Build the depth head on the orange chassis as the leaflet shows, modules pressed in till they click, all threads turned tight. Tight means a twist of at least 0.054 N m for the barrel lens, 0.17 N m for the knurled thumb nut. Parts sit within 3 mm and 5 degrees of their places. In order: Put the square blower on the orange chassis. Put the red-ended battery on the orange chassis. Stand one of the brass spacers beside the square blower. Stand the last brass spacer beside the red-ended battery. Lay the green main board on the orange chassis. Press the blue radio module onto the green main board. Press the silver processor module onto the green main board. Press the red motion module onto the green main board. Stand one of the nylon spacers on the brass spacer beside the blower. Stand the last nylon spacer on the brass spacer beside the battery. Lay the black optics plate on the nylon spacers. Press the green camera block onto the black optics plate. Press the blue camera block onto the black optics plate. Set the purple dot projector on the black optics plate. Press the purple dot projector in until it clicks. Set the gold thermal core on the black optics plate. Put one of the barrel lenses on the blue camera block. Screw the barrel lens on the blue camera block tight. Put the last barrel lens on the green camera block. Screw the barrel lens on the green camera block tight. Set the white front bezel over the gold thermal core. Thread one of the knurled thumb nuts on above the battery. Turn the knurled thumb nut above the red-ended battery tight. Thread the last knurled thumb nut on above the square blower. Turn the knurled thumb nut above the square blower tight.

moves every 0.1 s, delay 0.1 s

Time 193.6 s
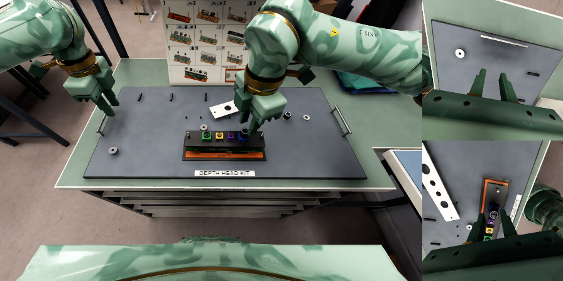C558 R525585311500600500543500410031e595539298 L429589330501600500502500600029e379541277 E500558

R528507519500464500500 L484500500
R528509519500464500500 L492500499
R529509520501463500500
R529510519501463500500
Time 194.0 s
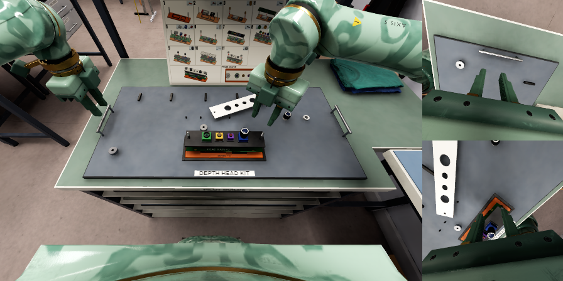C558 R536587319501600499582499443036e604535293 L422589330501600499502500600029e376541273 E500558

R528512519501463500500
R528514519500463500500 L500500500
R528516519500464500500
R528516518501465500500
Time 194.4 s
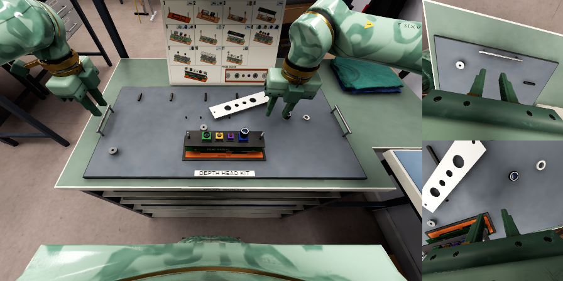C558 R547592326501600499599499489036e610534289 L422589330500600500502500600029e376541273 E500558

R527516518501465500500
R525514517501468500500
R521512514501473500500
R515509510501480500500
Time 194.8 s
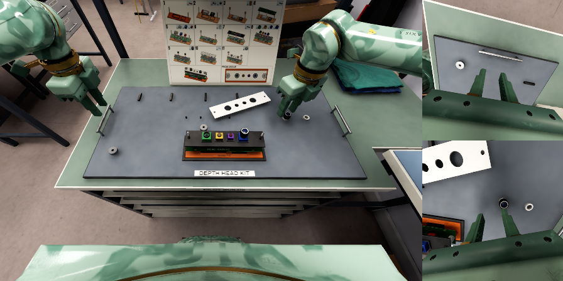C558 R559599334501600499591499541036e613535286 L422589330500600500502500600029e376541273 E500558

R510506507500486500500
R505502503500493500500
hold
hold
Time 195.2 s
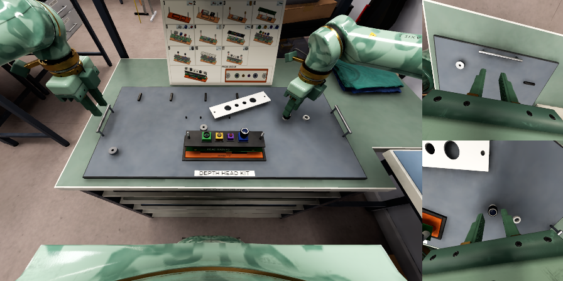C558 R565603338501600499577500564036e613535286 L422589330500600500502500600029e376541273 E500558

hold
R500507500
R500514500
R500515500
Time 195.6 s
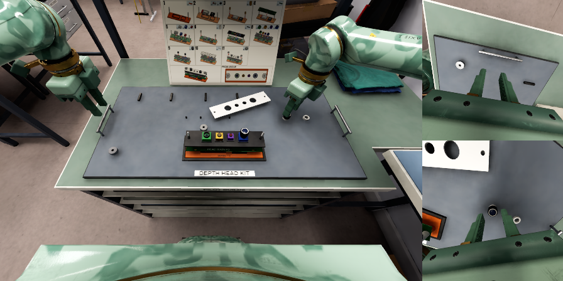C558 R566604338501600500577499564036e613536286 L422589330500600500502500600029e376541273 E500558

R500511500
R500506500
hold
hold
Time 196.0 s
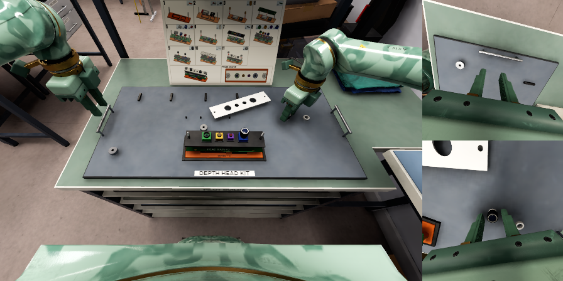C558 R566609338501600499577500564036e613538286 L422589330500600499502501600029e376541273 E500558

R499500499501500500464
hold
R500499499
hold
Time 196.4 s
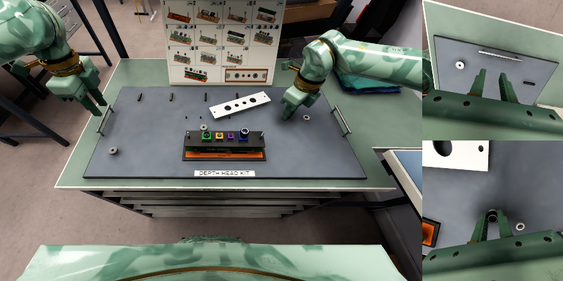C558 R565609339501600500577499564021e613538286 L422589330500600500502500600029e376541273 E500558

hold
hold
R498486499500497500500
R494474497500492500500
R483473492500480500500
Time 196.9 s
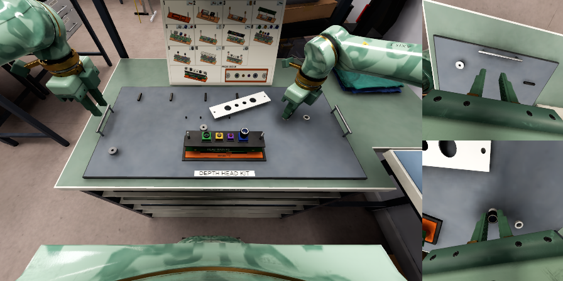C558 R565605338501600501574499567020e613537286 L422589330500600499502501600029e376541273 E500558

R473480488500468500500
R468485485499461500500
R468487485499460500500
R468487485500460500500
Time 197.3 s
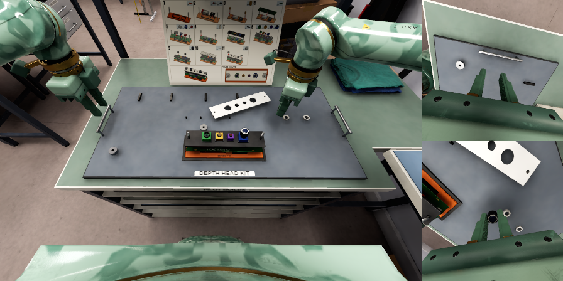C558 R553597333501600500534499594020e610531288 L422589330500600499502501600029e376541273 E500558

R468486485500460501500
R467486485500460500500
R467487485500461500500
R467487485500459500500
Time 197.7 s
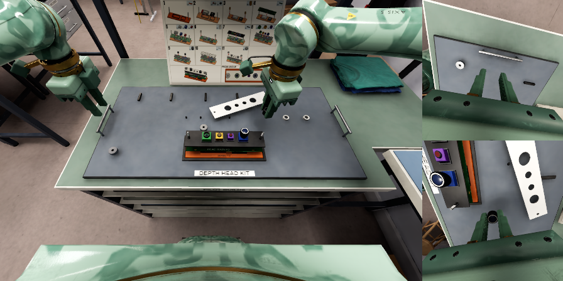C558 R539591327501600501474500597020e603526293 L422589330500600499502501600029e376541273 E500558

R468487485499460500500
R468487486499460500500
R468488486500460501500
R468491485500460501500
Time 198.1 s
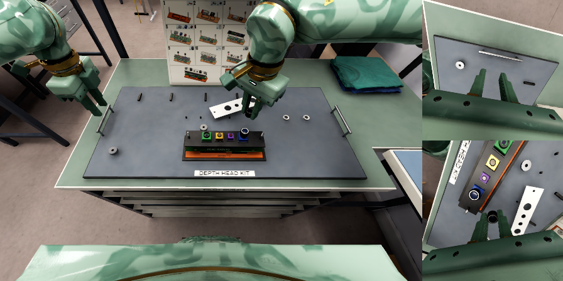C558 R525586321501600500423500564020e593520297 L422589330500600499502501600029e376541273 E500558

R469495485500462500500
R472498487500466500500
R476500490500471501500
R479500491500474501500
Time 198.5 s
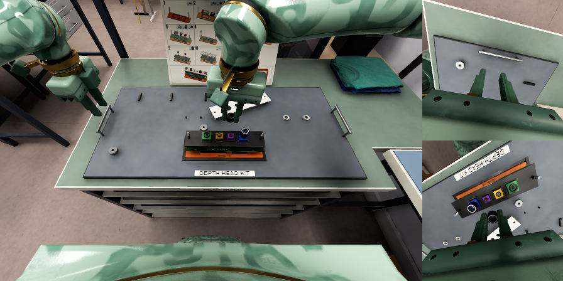C558 R512584315501600500401501515020e583517301 L422589330500600499502501600029e376541273 E500558

R481500491500476500500
R481500491500477500500
R481501491500477500500
R483500492500479500500
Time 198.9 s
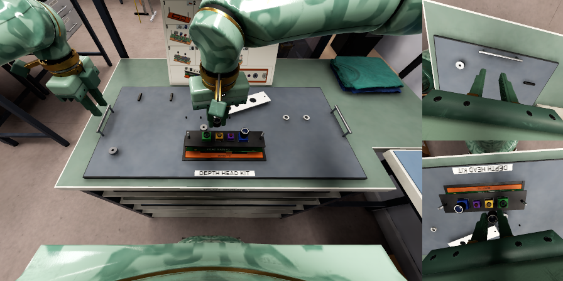C558 R503585312500600500402500478020e575516302 L422589330500600499502501600029e376541273 E500558

R485501493500482501500
R491504496500489501500
R498507498
R500505499
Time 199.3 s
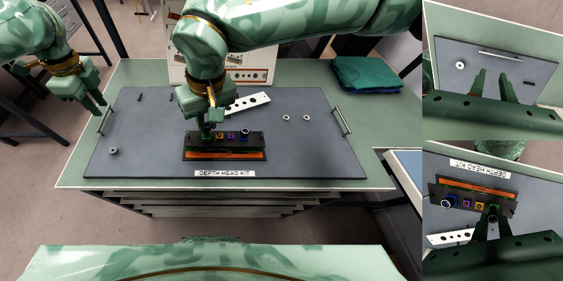C558 R498586310500600500410500457020e569516303 L422589330500600500502500600029e376541273 E500558

hold
hold
hold
R500503499
R500506499500500499500
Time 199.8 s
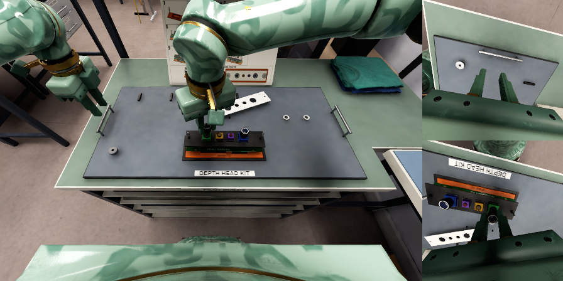C558 R498587309500600500410500457020e569516303 L422589330500600500502500600029e376541273 E500558

R500507499
R500506499
R500505500
R500505500
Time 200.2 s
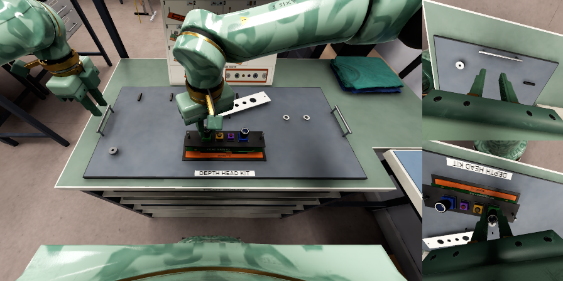C558 R498590309501600500410501457020e568518304 L422589330500600499502500600029e376541273 E500558

hold
hold
R500500500
hold
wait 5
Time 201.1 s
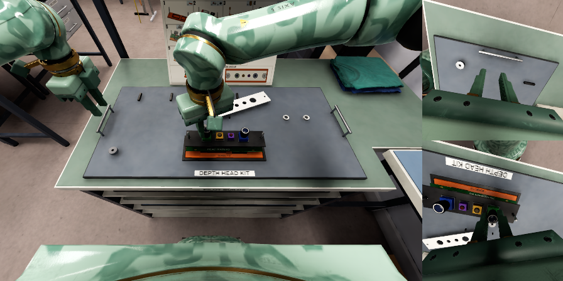C558 R498591309501600500410500457020e568518304 L422589330500600500502500600029e376541273 E500558

hold
R500500500500500500509
hold
hold
R500500499501507500500
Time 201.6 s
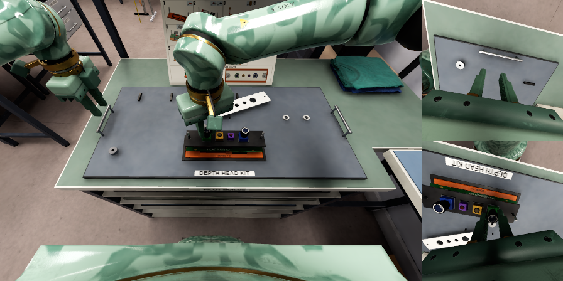C558 R498591309501600500410500457021e568518304 L422589330500600500502500600029e376541273 E500558

R500501499501519500500
R500502499500532500500
R500502499500545500500
R500502500500553500507
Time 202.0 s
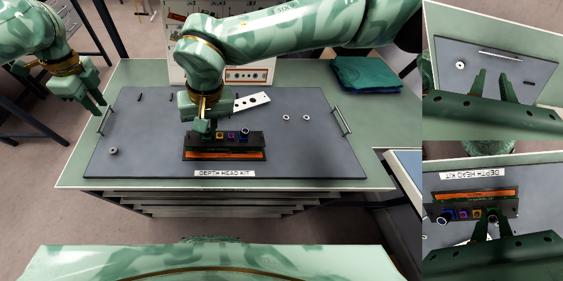C558 R498591309501600500400501492021e568519304 L422589330500600500502500600029e376541273 E500558

R500501500500555500500
R500501499500555500500
R500501499500555500500e502514502
R500501499500555500500
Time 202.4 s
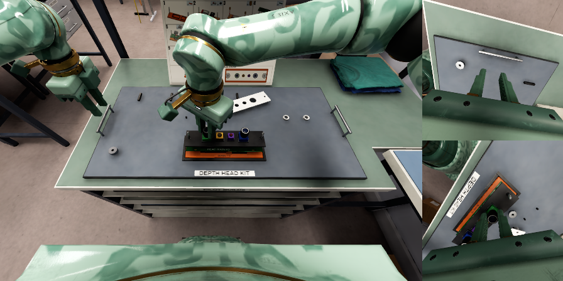C558 R498591309501600500426500567021e568523305 L422589330500600500502500600029e376541273 E500558

R500501500500555500500
R500501500500555500500
R500501499500555500500
R500501499500555500500e501516501
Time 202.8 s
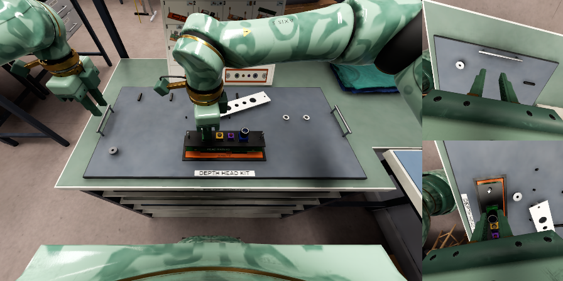C558 R497591309501600500499500600021e569528305 L422589330500600500502500600029e376541273 E500558

R500501499500555500500
R501501500500555499500
R501501500500555499500
R501501499500555500500
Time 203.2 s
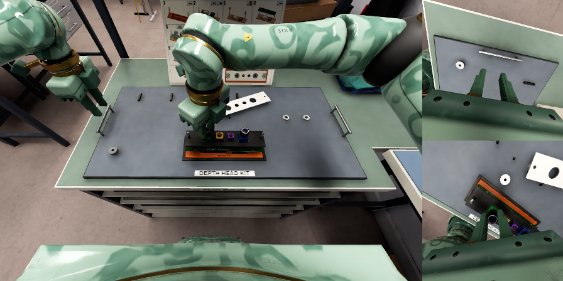C558 R498591310501600500572500569021e569534306 L422589330500600500502500600029e376541273 E500558

R501501499501555500500e500518500
R501501499500556499500
R500501500500555499500
R500501500500555500500
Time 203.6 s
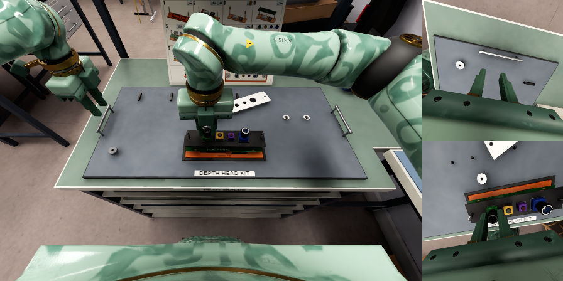C558 R498591309501600500600499494021e569540305 L422589330500600500502500600029e376541273 E500558

R500501499500555500500
R500501499500554500500
R500501499500554500500
R500501499500555500500e498508499
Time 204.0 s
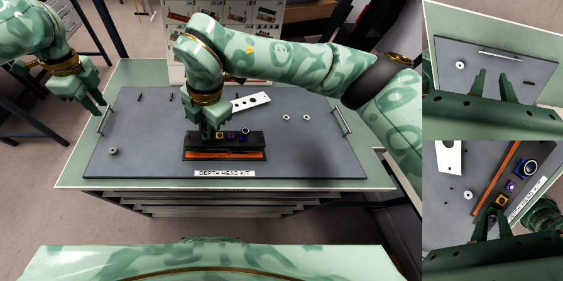C558 R498591309500600500564500423021e569546305 L422589330500600500502500600029e376541273 E500558

R500501499500556499500e499503499
R500501499500555499500e499502499
R500501499500554500500
R500501499500547500500
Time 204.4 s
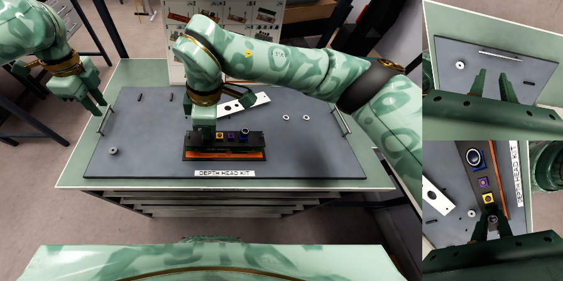C558 R498591310501600501486501401021e568549305 L422590330500600500503500600029e376541273 E500558

R500501499500536500500
R500501499500523500500
R500501499500509500500
hold
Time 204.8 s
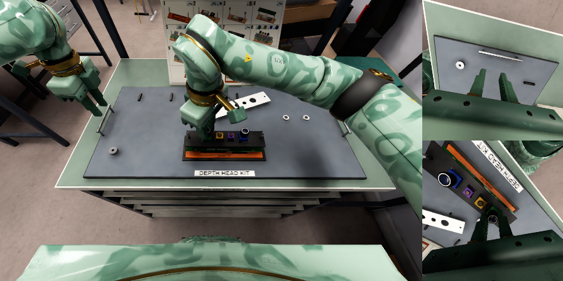C558 R498591309501600501443501418021e567553304 L422590330500600500502500600029e376541273 E500558

hold
R500500500
hold
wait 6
R500500499500489500510
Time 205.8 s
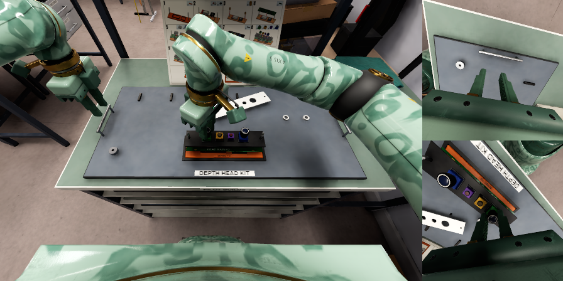C558 R498591309501600500443501418021e567553304 L422590330500600500502500600029e376541273 E500558

R500501499500476500508
R500501499500462500500
R501500499500451500500
R501499499500446500500
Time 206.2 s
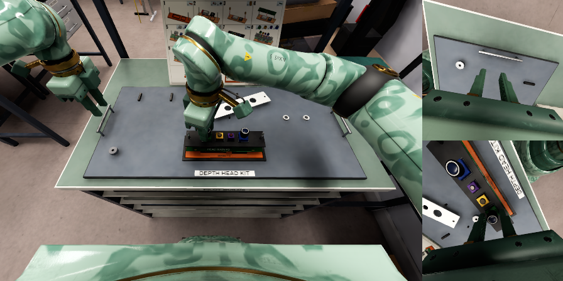C558 R498592309501600500473501404029e568550304 L422590330500600499502501600029e376541273 E500558

R500499500499445500500
R500499500499445500500
R500499500500446501500
R500499499500446501500
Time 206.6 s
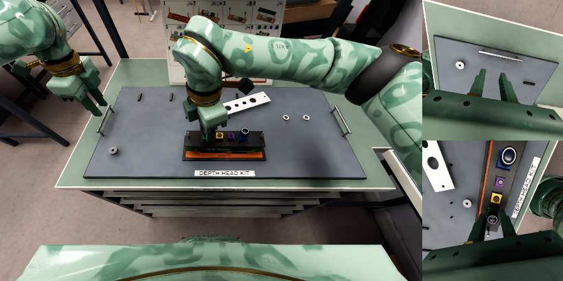C558 R498592309501600500552499415029e569543305 L422590330500600500502500600029e376541273 E500558

R500499499500446500500
R500499500500446500500
R500499500500446500500
R501499500500446500500e501490500
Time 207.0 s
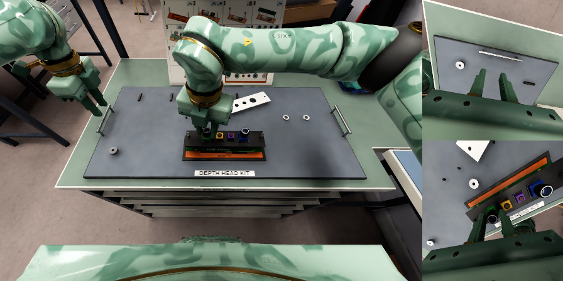C558 R498592309501600500598499480029e569536306 L422590330500600499502500600029e376541273 E500558

R500499499499445500500
R500500499499446500500
R500499500500446501500
R500499500500446501500
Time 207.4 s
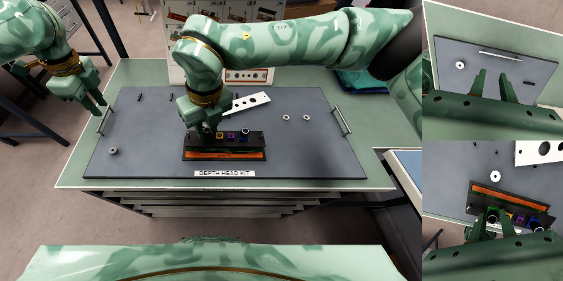C558 R498591309501600500581499558029e569530305 L422589330500600499502501600029e376541273 E500558

R500499500500446500500
R500499499500446500500
R500499499500446500500
R500499499499446500500
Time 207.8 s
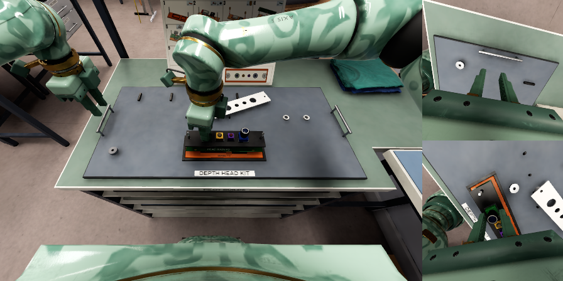C558 R498591309501600501512499599029e569525305 L422589330500600499502501600029e376541273 E500558

R501499500499445500500
R500500500500446500500
R500500500500445501500
R500499499499446500500
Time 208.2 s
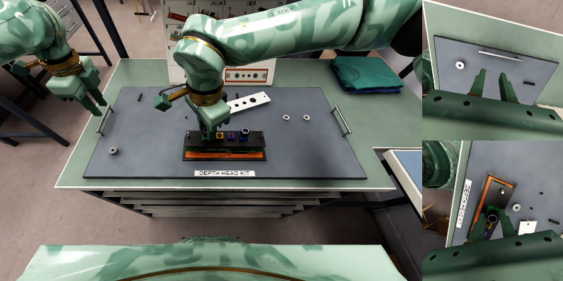C558 R498591309501600500444500583029e568520304 L422589330500600499502501600029e376541273 E500558

R501499500500446500500
R500499499500446500500
R500499499500447500500
R500499500500457500500
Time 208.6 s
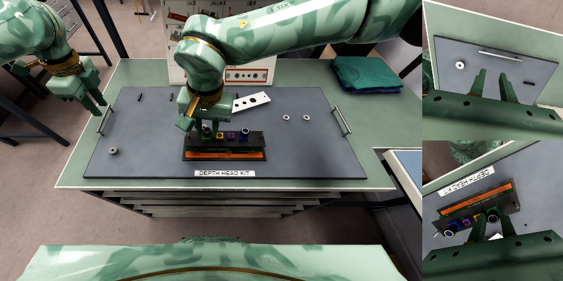C558 R498591309501600500400501505029e567517303 L422589330500600499502501600029e376541273 E500558

R501500500500471500491
R500500500500495500500
R500499499500518500500
R500499499500537500497
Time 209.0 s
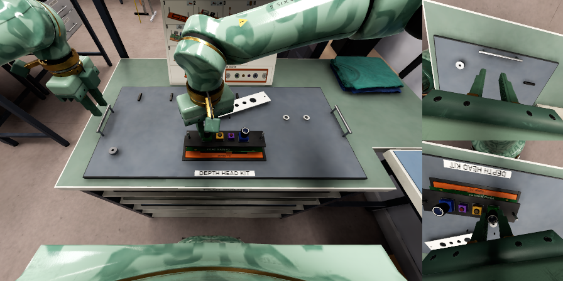C558 R498591309501600500407501465021e567515303 L422589330500600500502500600029e376541273 E500558

R500500499500549500500
R500500500500554500500e503510502
R500500500500555500496
R500500500500555500508
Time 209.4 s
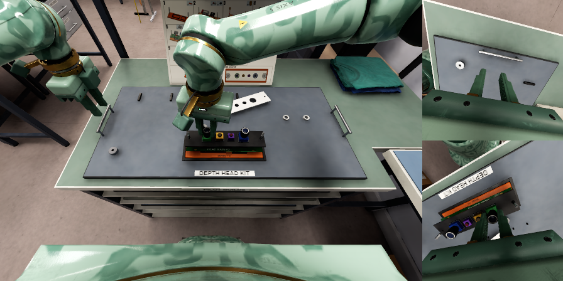C558 R498591309501600500405501530021e567518304 L422590330500600500502500600029e376541273 E500558

R500500499501554500500
R500500499501554500500
R500500499500555500500
R500500500500555500500
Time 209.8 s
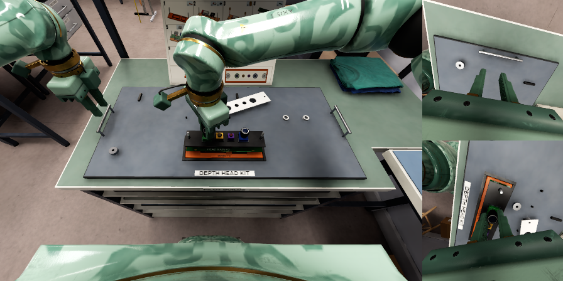C558 R498592310501600501457500590021e568522305 L422590330500600499502501600029e376541273 E500558

R500500500500554500500e503514502
R500500499501555500500
R500500499501555500500
R500500500500554500500
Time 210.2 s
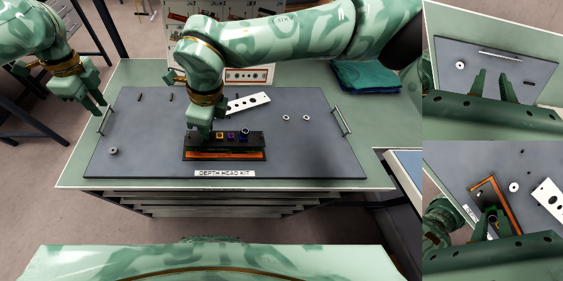C558 R498591309501600500537500593021e569527305 L422590330500600499502500600029e376541273 E500558

R500500500500553500500
R500500499500555500500
R500500499500554500500
R501500499500555499500e500516500
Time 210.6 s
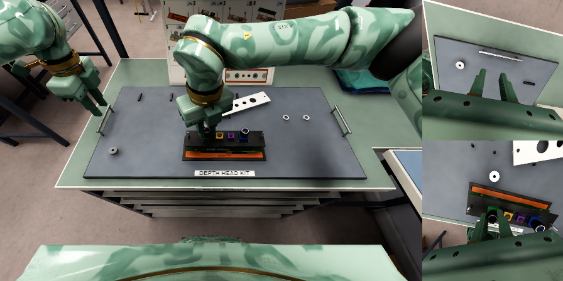C558 R498591309500600500593500536021e570531306 L422589330500600500502500600029e376541273 E500558

R501500500500554499500
R500500499501554500500
R500500499501554500500
R500500499500554500500
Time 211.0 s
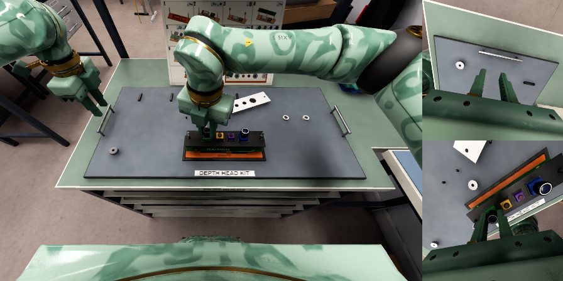C558 R498592310500600500590500456021e570538306 L422590330500600500502500600029e376542273 E500558

R500500500500554500500
R500500500500555499500
R500500499500554500500
R500500499500554500500e497520498
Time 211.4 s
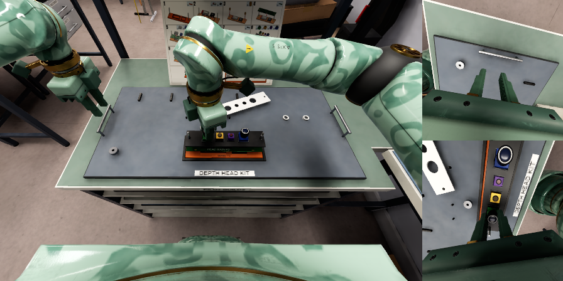C558 R498592310501600500529500404021e569544305 L422590330500600500502500600029e376541273 E500558

R500500499500552500500
R500500499500543500500
R500500499500531500500
R500500500500516500500
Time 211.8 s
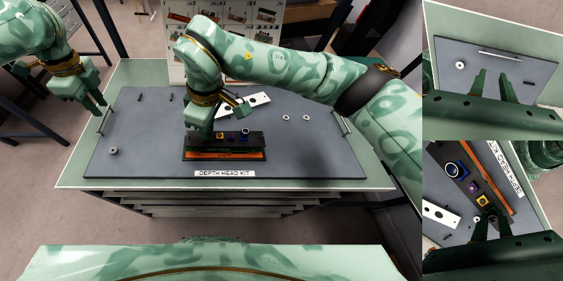C558 R498591309501600500461501408021e568551304 L422590330500600499502500600029e376541273 E500558

R500500500500505500500
hold
hold
R500500499500488500510
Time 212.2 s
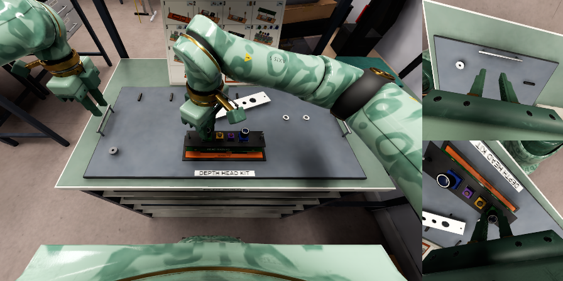C558 R498591310501600500442500418021e567552304 L422590330500600500502500600029e376541273 E500558

R500500499500475500508
R500500499500462500500
R500499500500451500500
R500499500500447500500
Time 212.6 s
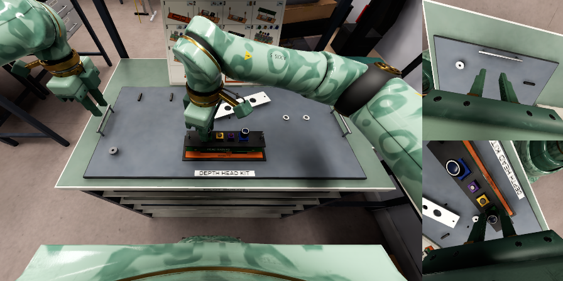C558 R498592309501600500474500404029e568549305 L422590330500600499502501600029e376541273 E500558

R500499500500446501500
R500499499499445501500
R500500499500446500500
R500500500500446500500
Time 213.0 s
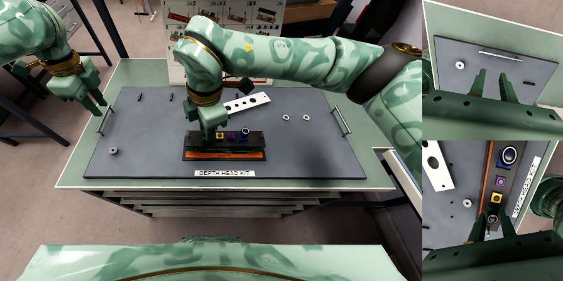C558 R498592309501600500552500415029e569542305 L422590330500600499502500600029e376541273 E500558

R500499500500446500500
R501498500500446500500
R501499499500445500500
R500499499499446501500e500490500
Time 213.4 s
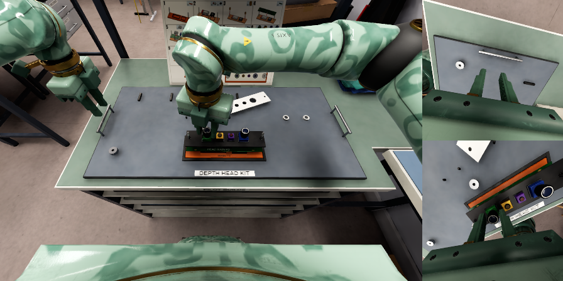C558 R498592310501600500598499480029e569535306 L422590330500600499502501600029e376541273 E500558

R500499499499446501500
R500499500500446500500
R500499500500445500500
R500499499500445500500
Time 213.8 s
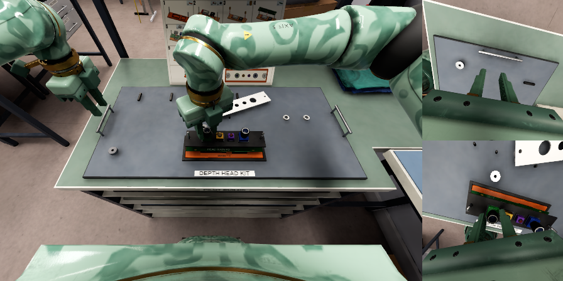C558 R498591309501600500582499558029e569529305 L422589330500600499502501600029e376541273 E500558

R500499500500445501500
R500499500500445501500
R501500499500446500500
R501500499500446500500
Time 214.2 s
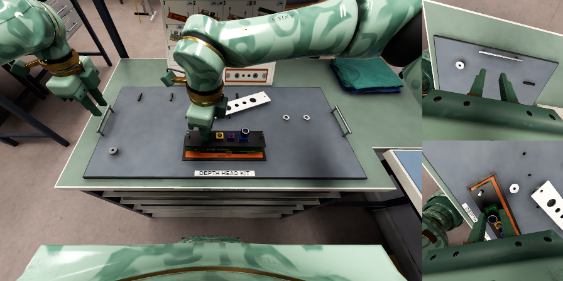C558 R498591309500600500512499599029e569524305 L422589330500600499502500600029e376541273 E500558

R500499499499446500500
R500499500499446500500
R500499500500445500500
R500499500500446500500
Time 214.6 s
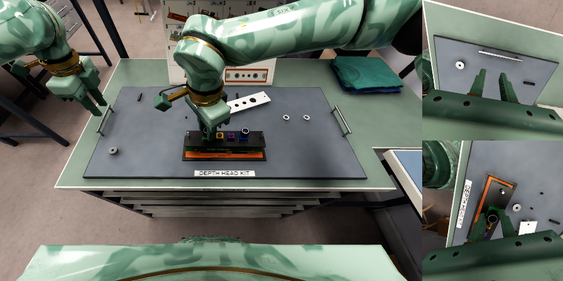C558 R498591309501600500436501576029e568520304 L422589330500600499502501600029e376541273 E500558

R500499499500446500500
R500499499500446500500
R500499499500448500500
R500500500500457500500
